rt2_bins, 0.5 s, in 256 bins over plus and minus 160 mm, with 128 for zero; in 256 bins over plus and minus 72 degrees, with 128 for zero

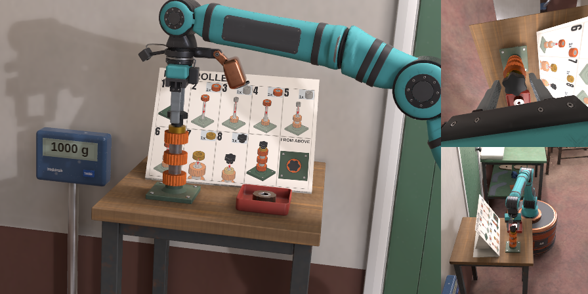R 906 184 194, 0 0 -100, 46 -89 0, 60. Base. Camera -6 1515 528, 49 -83 -24, -85 -52 6

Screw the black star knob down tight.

0 128 128 127 128 128 189 116 128 128 128
